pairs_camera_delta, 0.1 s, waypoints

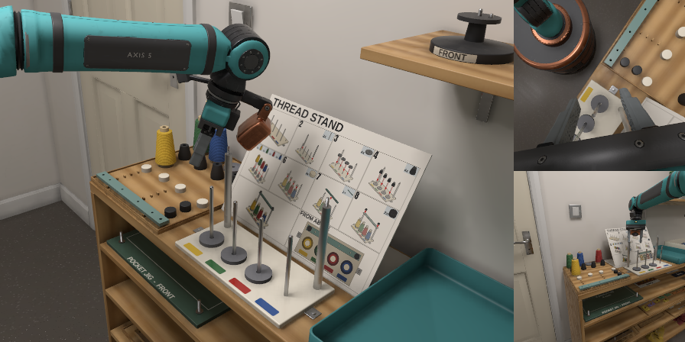R -118 -37 1027, -41 81 42, 2 -45 89, 56. Camera 648, 4 -89 -46

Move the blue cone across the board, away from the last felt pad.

position x=+1 y=-29 z=+56 rotation rx=+1.2 ry=-25.9 rz=-12.9
